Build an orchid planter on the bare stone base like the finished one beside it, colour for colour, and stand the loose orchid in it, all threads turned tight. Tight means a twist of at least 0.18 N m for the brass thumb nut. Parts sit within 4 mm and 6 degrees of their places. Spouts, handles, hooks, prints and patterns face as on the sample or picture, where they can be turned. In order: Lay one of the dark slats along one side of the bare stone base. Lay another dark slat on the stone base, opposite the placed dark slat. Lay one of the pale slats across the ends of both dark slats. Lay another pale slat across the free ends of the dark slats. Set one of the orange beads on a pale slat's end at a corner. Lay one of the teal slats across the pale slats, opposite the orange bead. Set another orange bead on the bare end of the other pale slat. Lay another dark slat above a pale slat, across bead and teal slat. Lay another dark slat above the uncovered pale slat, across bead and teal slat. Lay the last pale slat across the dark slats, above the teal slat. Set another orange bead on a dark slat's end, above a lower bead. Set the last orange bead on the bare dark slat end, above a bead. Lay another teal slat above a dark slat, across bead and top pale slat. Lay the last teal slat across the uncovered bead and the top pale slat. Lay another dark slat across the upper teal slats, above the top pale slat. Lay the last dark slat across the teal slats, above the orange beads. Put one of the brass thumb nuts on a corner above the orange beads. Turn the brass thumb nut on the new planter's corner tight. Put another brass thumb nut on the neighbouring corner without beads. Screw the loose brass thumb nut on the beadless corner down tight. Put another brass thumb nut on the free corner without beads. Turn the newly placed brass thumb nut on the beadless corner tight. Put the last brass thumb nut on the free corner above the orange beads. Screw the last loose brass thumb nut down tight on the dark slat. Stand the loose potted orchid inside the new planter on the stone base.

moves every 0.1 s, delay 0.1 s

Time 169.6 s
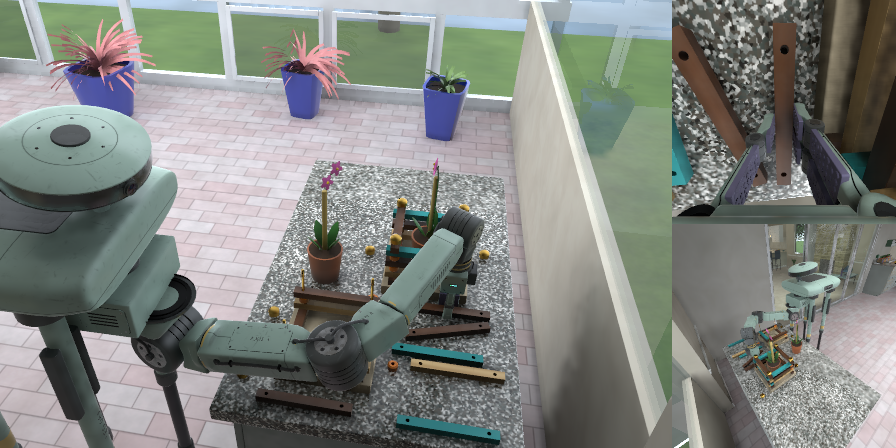C536 R562737490502599511519489598019e499700422

R498475498500499500500
R496469494500498500500
R493466485499497500500
R488467475498495500500
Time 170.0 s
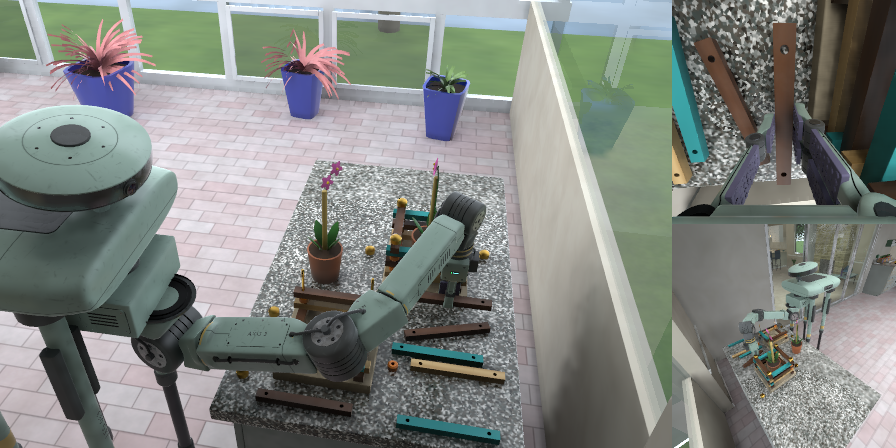C536 R561727489502599511517489598019e498695423

R482470467494493500500
R476474464491493501500
R469478466493494501500
R464483468497496501500
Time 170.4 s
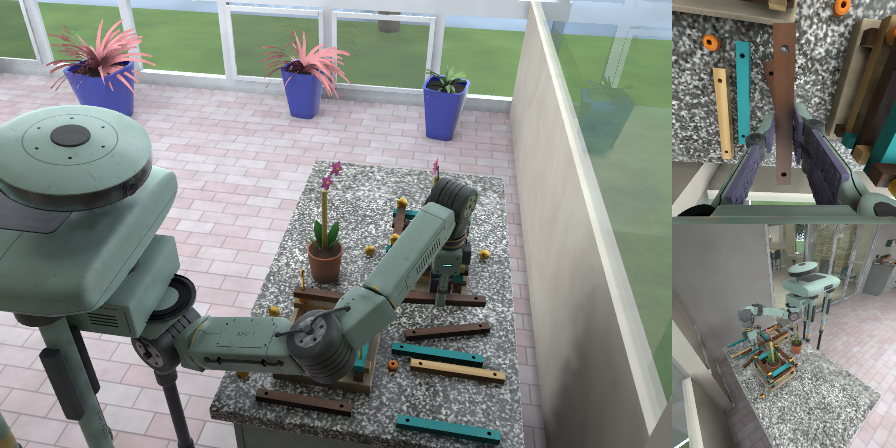C536 R552713475501600502507498600019e493687416

R458485471e476490464
R455487476499501501500e468481465
R452488480499502501500e467481468
R451489483500503502500e470489471
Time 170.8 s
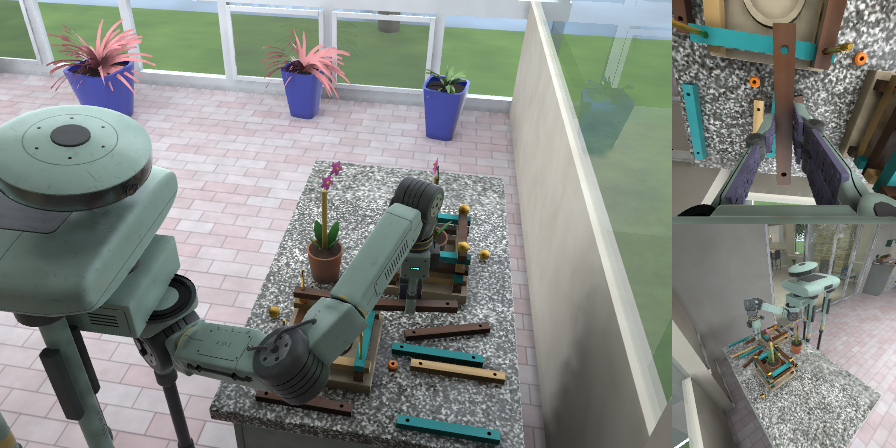C536 R533707464502600500506500600019e481682401

R450490483501504502500e471494473
R450490484500505502500
R451490485500505501500
R452490485500504501500
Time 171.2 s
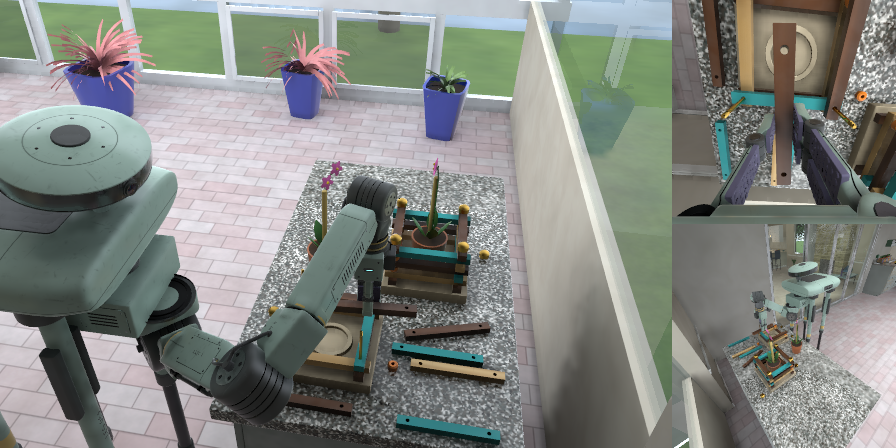C536 R512702458501600500512500599019e468678390

R456491486500504501500
R462493488500504502500
R472495492500503502500e480496490
R481496494500502501500e486497493
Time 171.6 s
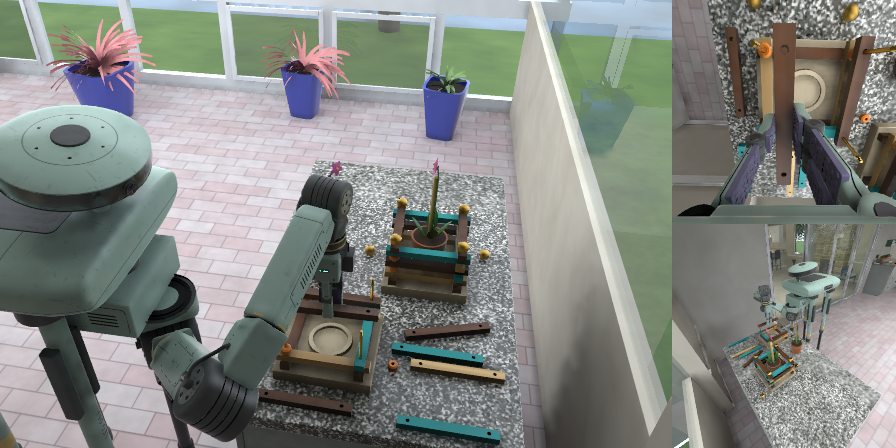C536 R494699452501600500517500598019e456677382

R490498497
R495499499
hold
hold
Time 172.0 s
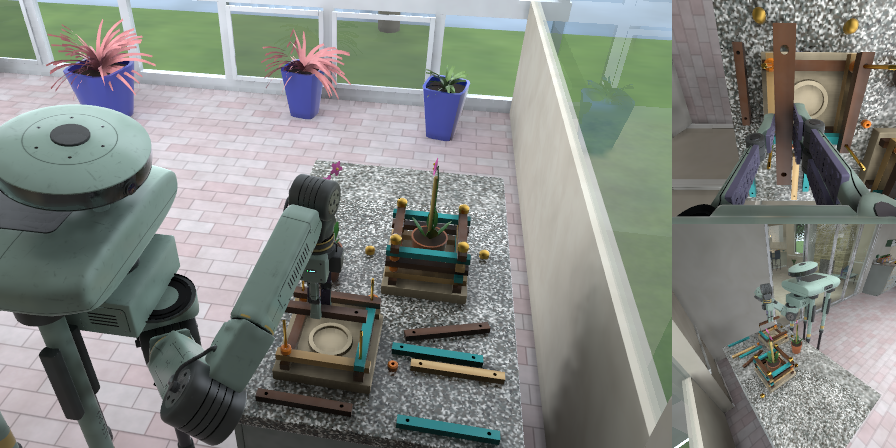C536 R490698452500600500518500598019e452677380

hold
R503500492
R506501484
R507501484e491505493
R505502489e488498496
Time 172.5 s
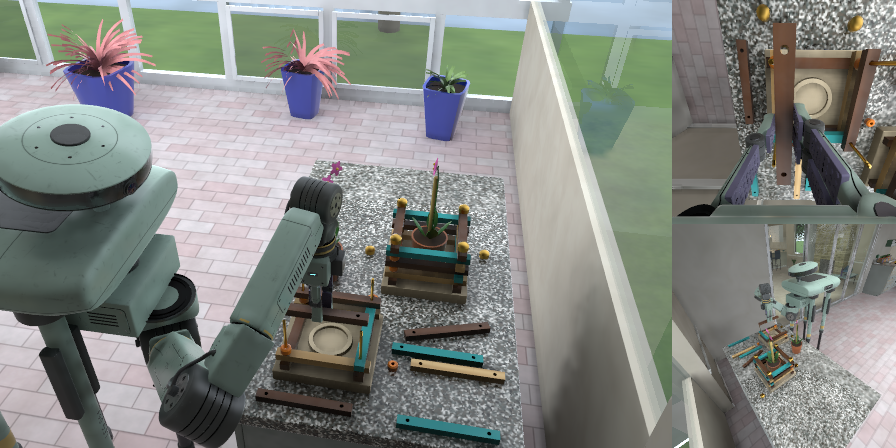C536 R491698448500600500518500598019e451679379

R502503495e489495497
R501505498e490495498
R500507499
R500508500
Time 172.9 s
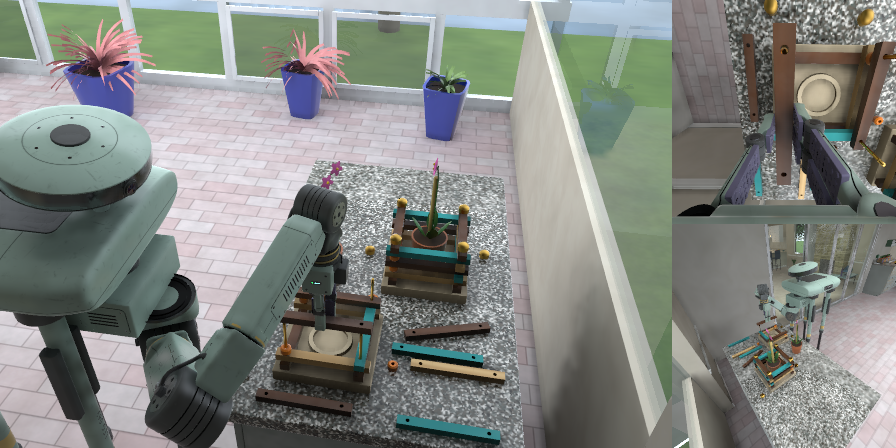C536 R492699445500600500518500598019e446677377

R500507500
R500505500
R500503500
R500502500
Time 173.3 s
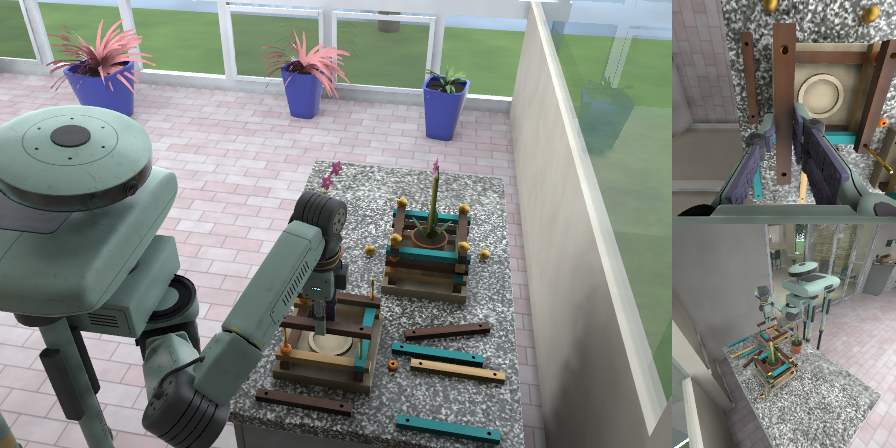C536 R492702445500600500518500598019e446678377

R500502500
R500502500500500499500
hold
hold
R500499500
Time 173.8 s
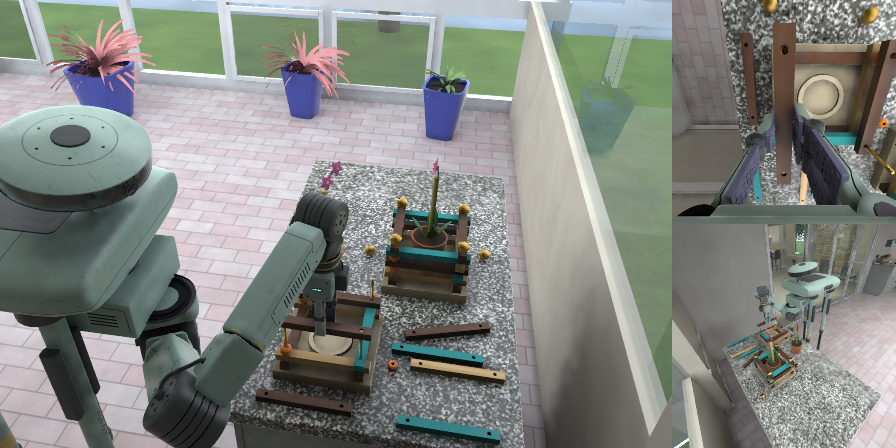C536 R492702445499600501519500598019e446679377

R500497500
hold
R500499501
R500501501
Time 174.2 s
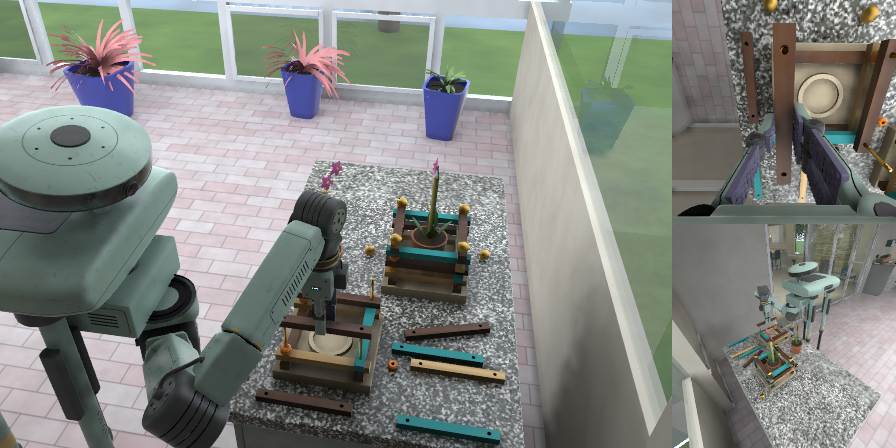C536 R492702445500600500519500598019e446678377

R500502500
R500503500500501500500
hold
R500501500
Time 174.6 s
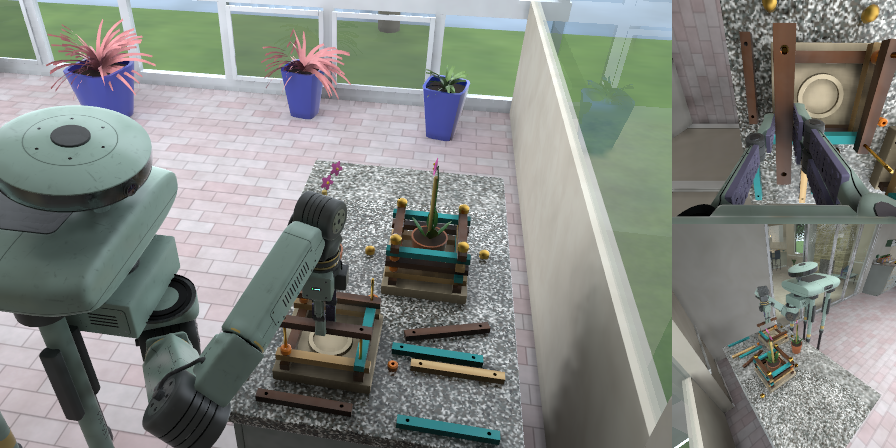C536 R492703445500600500519500598019e446679377

hold
hold
R500509500
R500519500
R500523500
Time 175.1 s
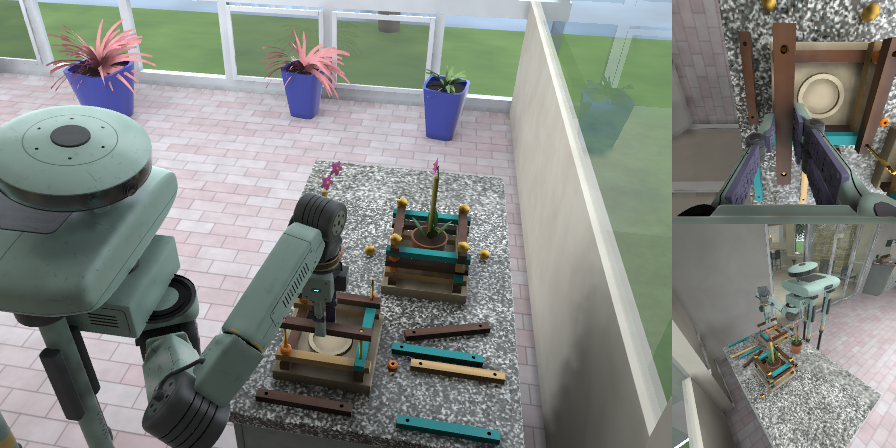C536 R492704445500600500519500598019e446679376

R500522500e498508495
R500522500e498508495
R500520500e499509495
R500514500e500507497
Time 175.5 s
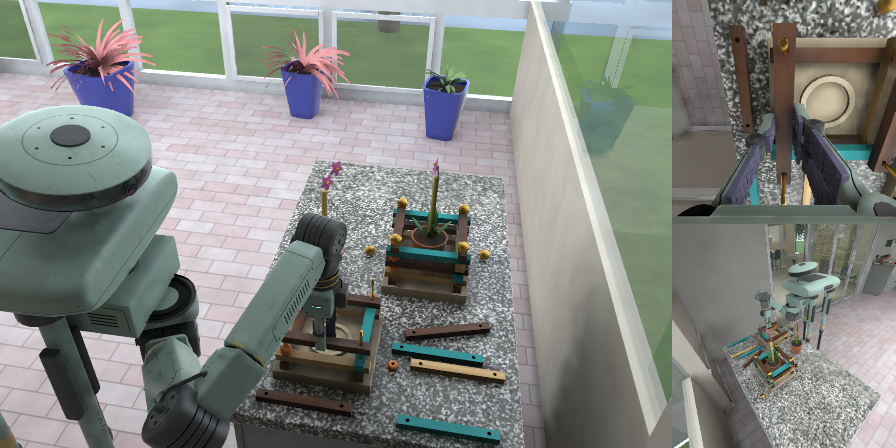C536 R492714445500600500519500598019e446684374

R500508500e500504498
Re500501499
hold
hold
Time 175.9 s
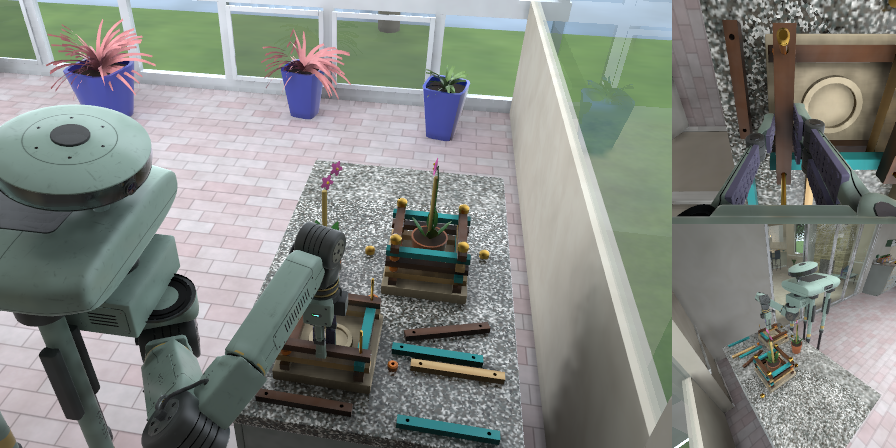C536 R492718445501600500519500598019e446686373

hold
R500500500500500501510
hold
hold
hold
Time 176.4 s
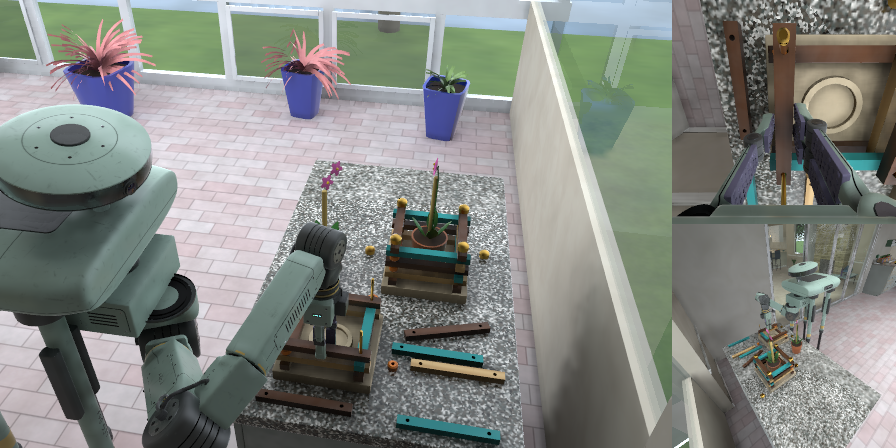C536 R492718445500600500519500598025e446686373

R500496500
R500489500
R502481499
R507474499
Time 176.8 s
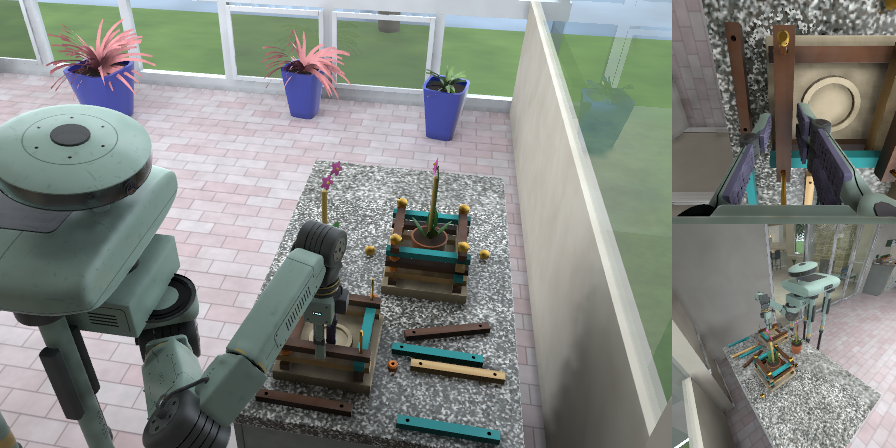C536 R492716445500600500519500598029e446685373

R515472498500499500500
R524475496
R533482495e514491512
R539490494500499499500e517494513
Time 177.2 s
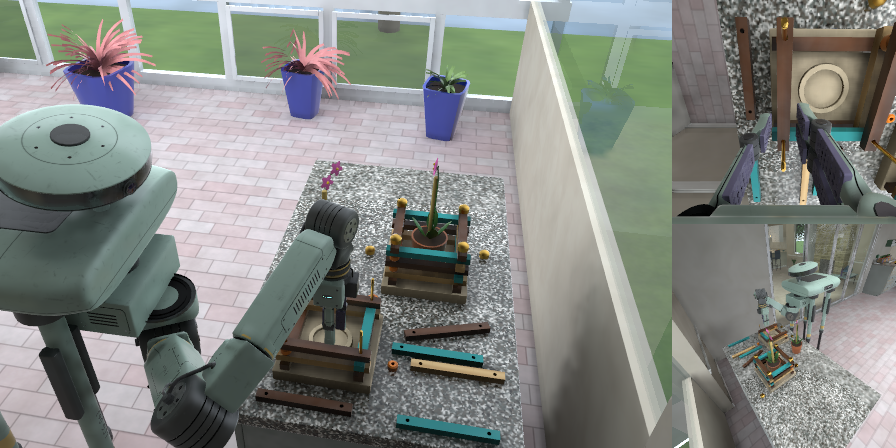C536 R497706444500600500519500598029e450680377

R544498495e521499513
R548507498e526503515
R549515502e528506516
R548521505e528508516
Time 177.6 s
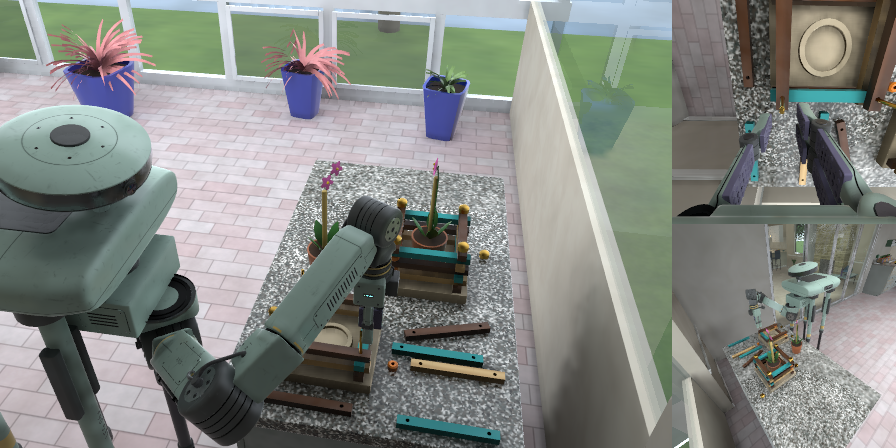C536 R514703442500600501518500598029e459679383

R547524507
R547526508500500499500
R547527508
R545526508
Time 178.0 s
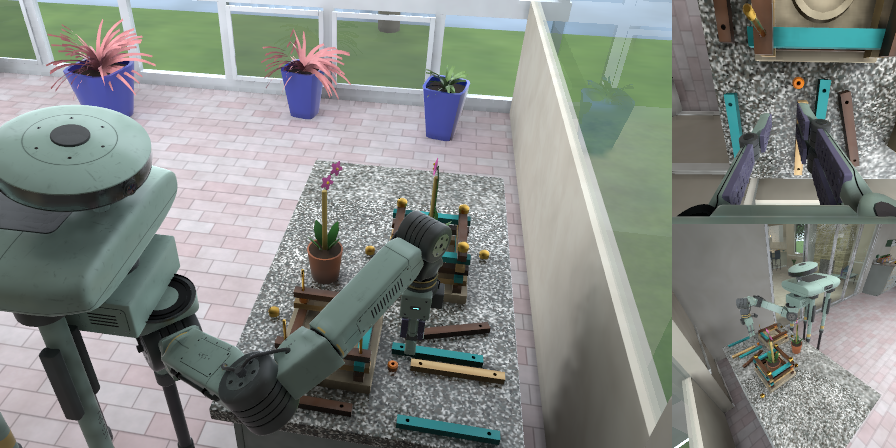C536 R537713443499600500518500598029e472683390

R542525508
R537523508
R529518506
R520512504
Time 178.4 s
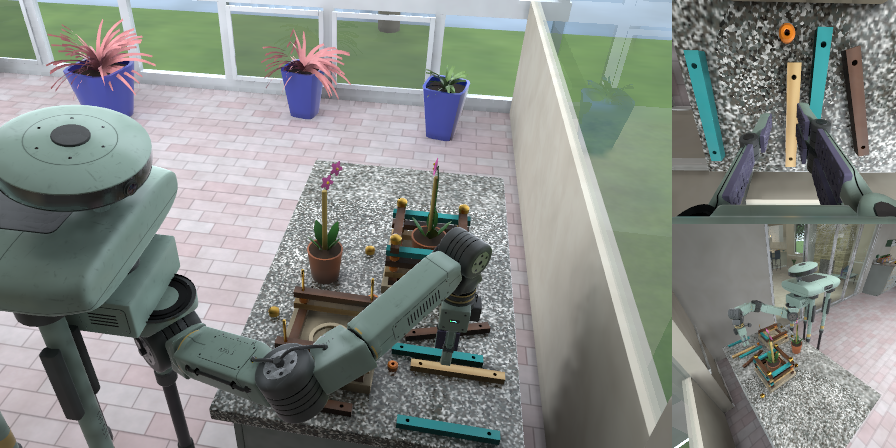C536 R553722446499600500518500598029e483689399

R511507502500501499500
hold
hold
R500500500
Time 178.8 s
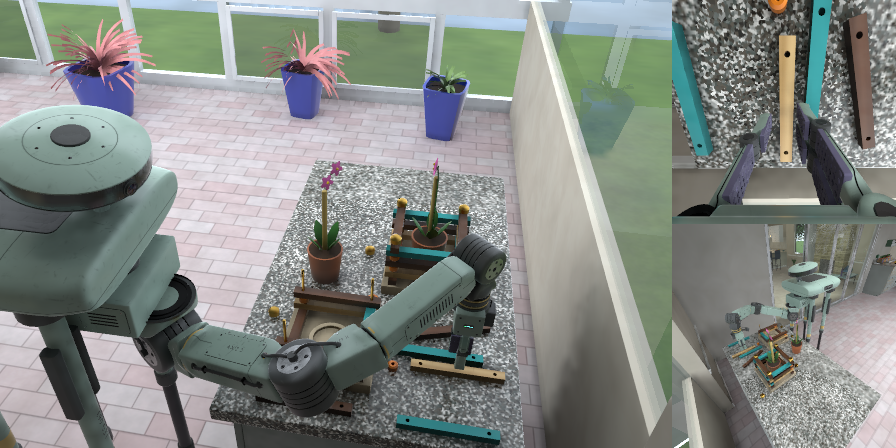C536 R561726447500600500519500598029e486690402

hold
R500506500
R500514500
R500521500
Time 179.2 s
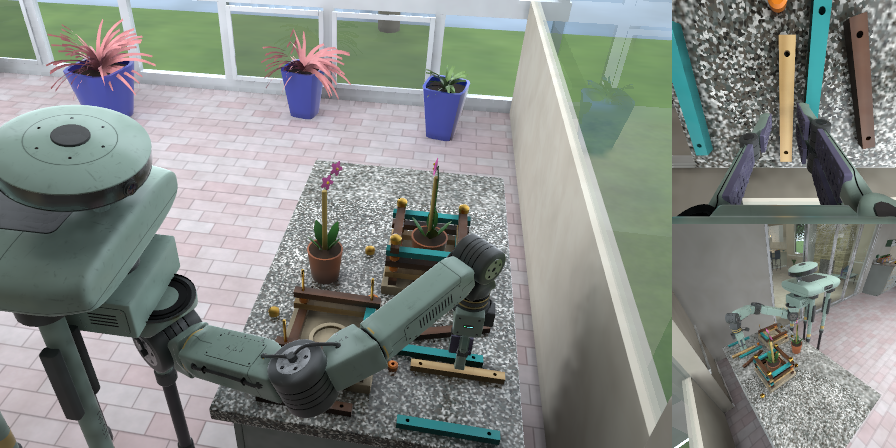C536 R561727447500600500519500598029e486691402

R500522500
R500518500
R500512500
R500507500
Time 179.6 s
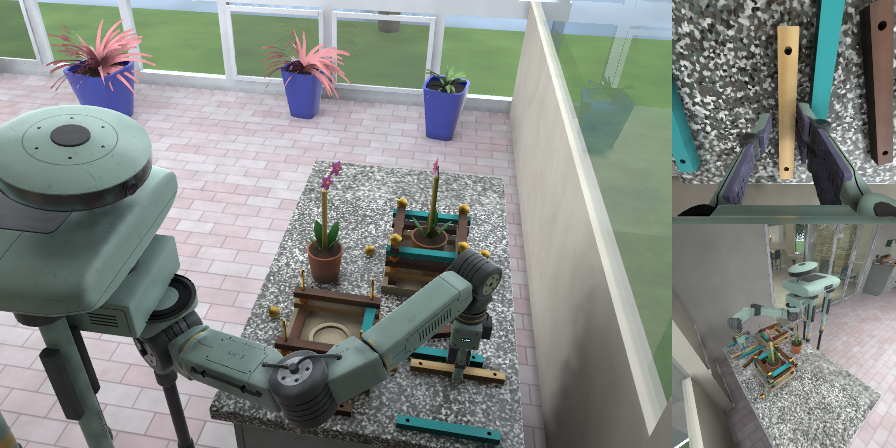C536 R561736447500600500519500598029e486695400

hold
R500501500
hold
hold
R500500500500499500471
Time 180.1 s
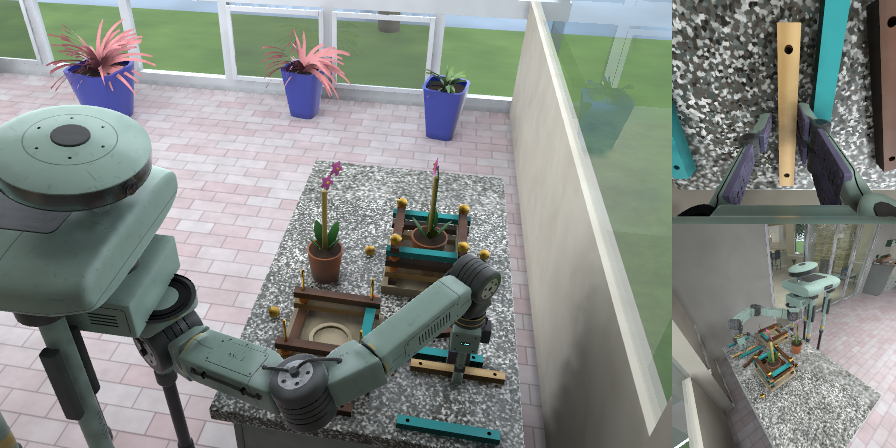C536 R561738447500600500519500598029e486696399

hold
hold
hold
hold
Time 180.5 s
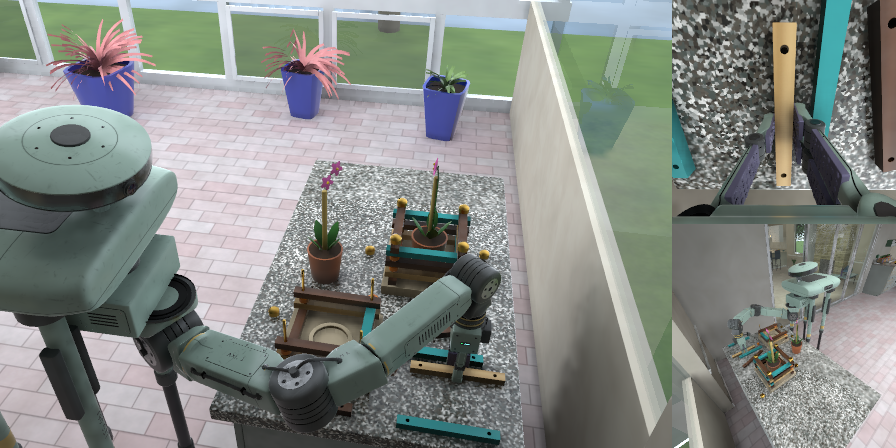C536 R561738447500600500518500598019e486696399

hold
hold
hold
R500496500
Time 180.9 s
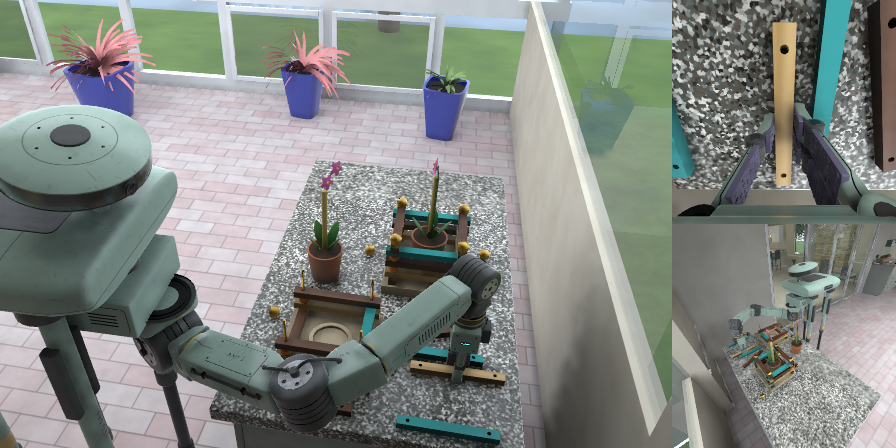C536 R561738447500600500518500598019e486696399

R500489500
R499479501500502500500
R497471502500504500500
R491467503499509500500
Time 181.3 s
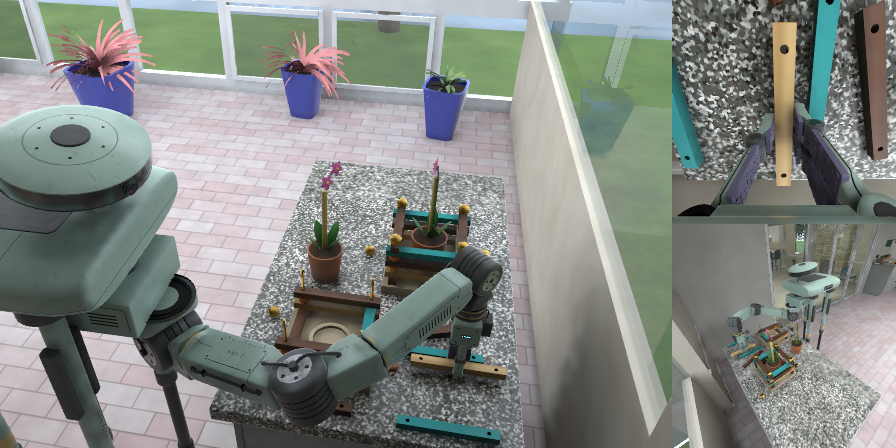C536 R560733447500600501519499598019e486694400

R483468506499518500500
R476469508500527500500
R471472510500532500500
R469476510500535501500
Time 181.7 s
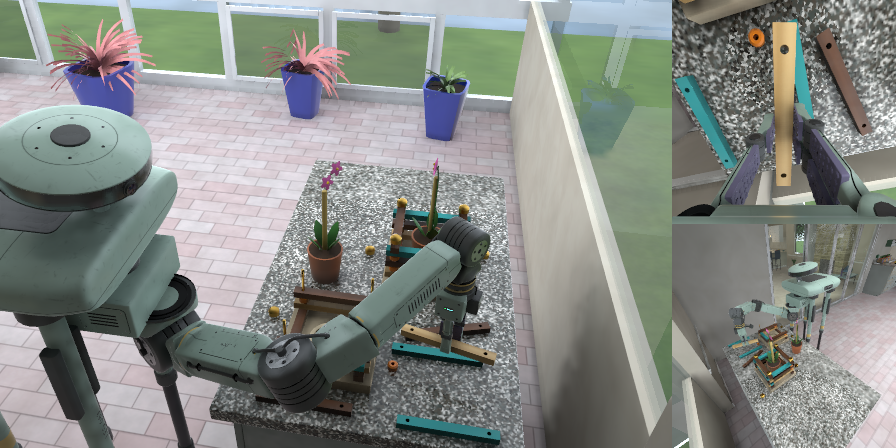C536 R552718450501600500549500587019e483685401

R470480511501535501500
R470482511501534501500
R469482511500535501500
R469482510500535500500e486486496
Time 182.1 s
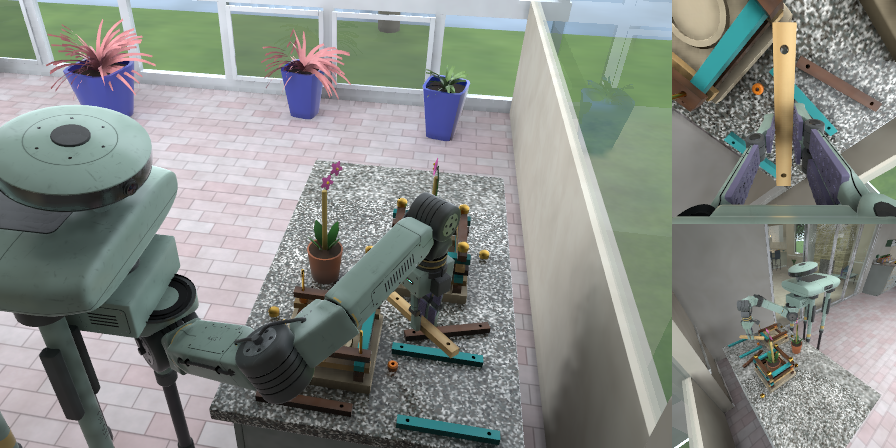C536 R539709455501600500585500552019e476677398

R469482510500535500500e487489496
R471483510500532501500e492494497
R473484509500530501500e492493498
R479488507501524501500e493494498
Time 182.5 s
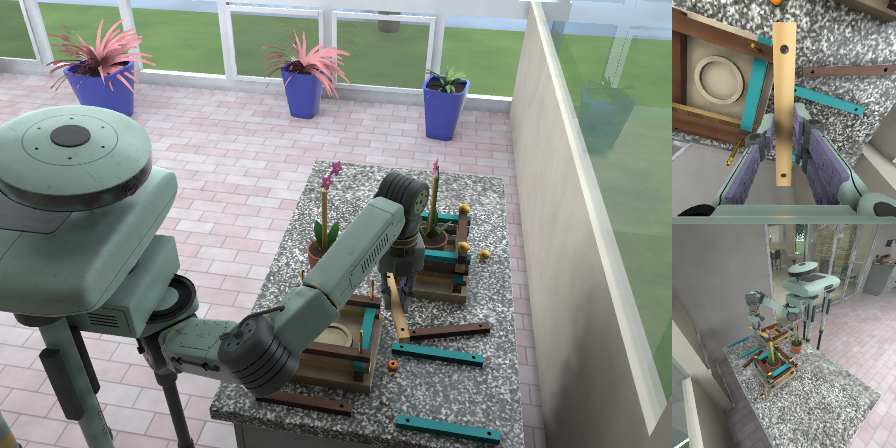C536 R526701460501600500600499505019e470671397

R485492505500517500500e499500498
R491495503500510500500e503504499
R496498502500505501500
hold
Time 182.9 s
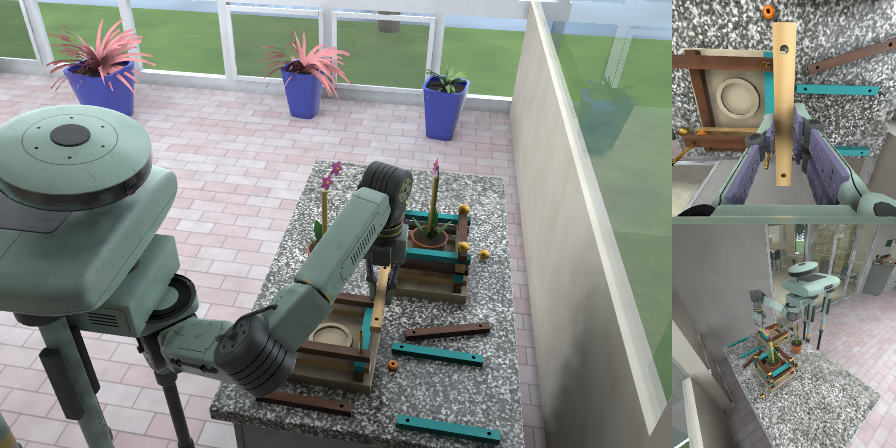C536 R521698462501600500599499483019e469671396

R500500500500501500500
hold
hold
R492500497
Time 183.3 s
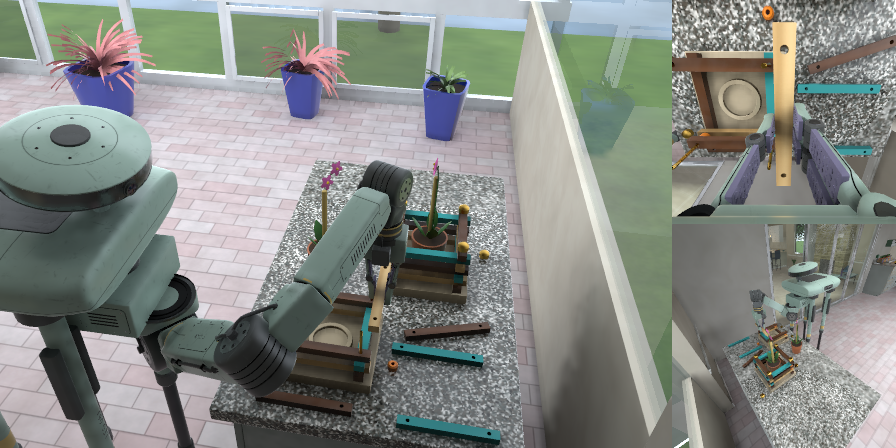C536 R520698462500600500598500481019e469670396

R484501493
R484501493
R489502495
R495504498
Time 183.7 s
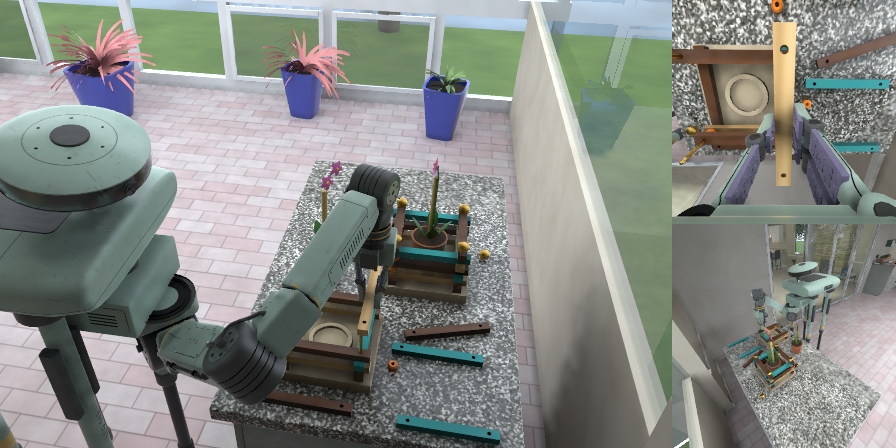C536 R515698460501600500598499481019e465671393

R499506500
R500507500
R500508500
R500506500
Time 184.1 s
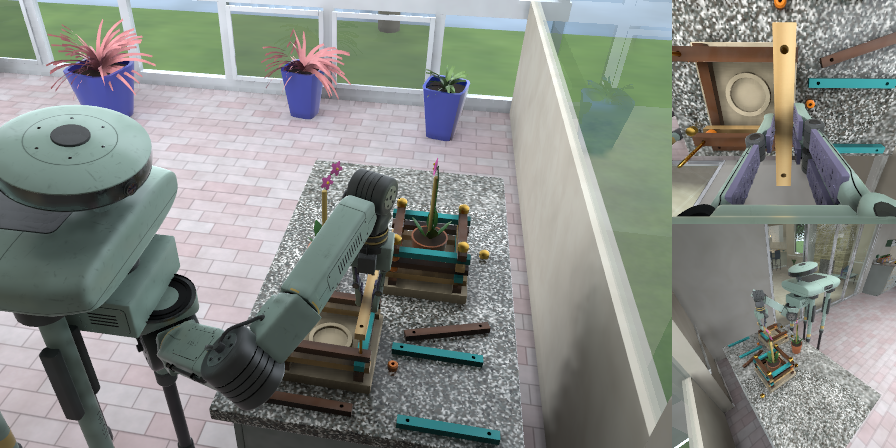C536 R514701460500600500598500481019e465672392

R500505500
R500503500
R500502500
R500501500
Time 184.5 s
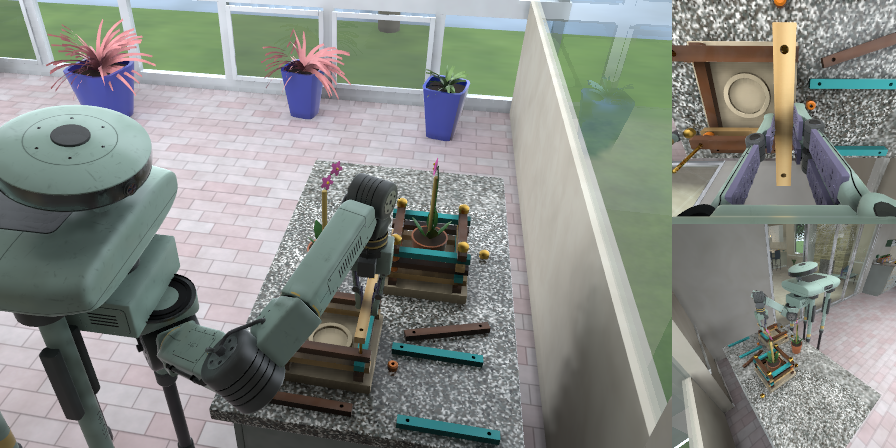C536 R514703460500600500598500481019e465673391

hold
hold
R500510500
R500520500
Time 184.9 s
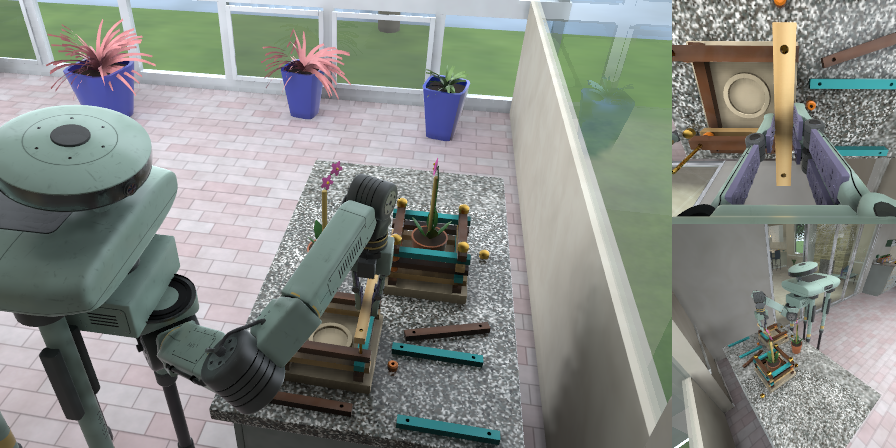C536 R514704460500600500598500481019e465673391

R500524500
R500523500
R500516500
R500508500
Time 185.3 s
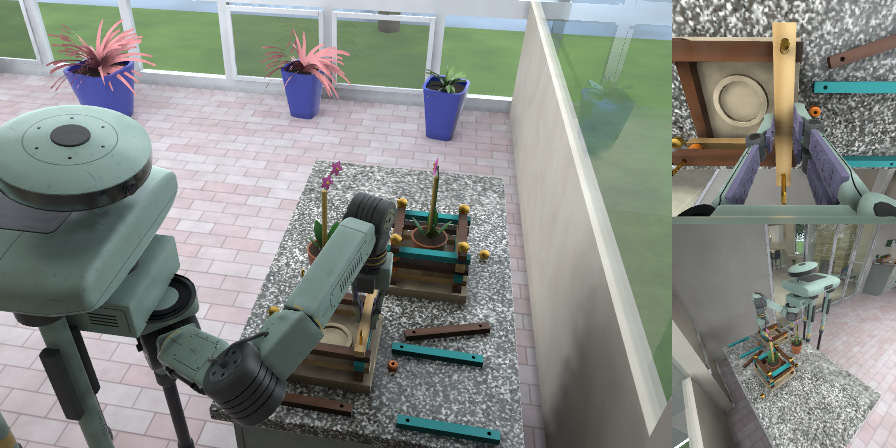C536 R514714460500600500598500481019e465677388

hold
hold
R500500500500500500518
hold
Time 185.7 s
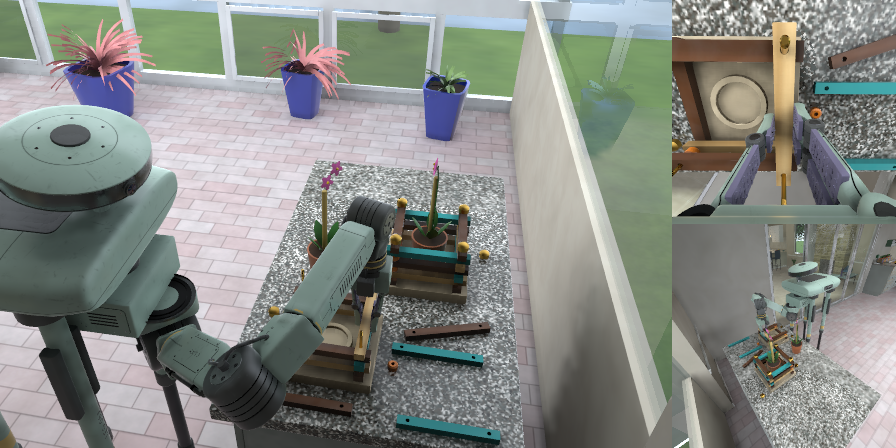C536 R514715460500600500598500481019e465678388

hold
hold
hold
hold
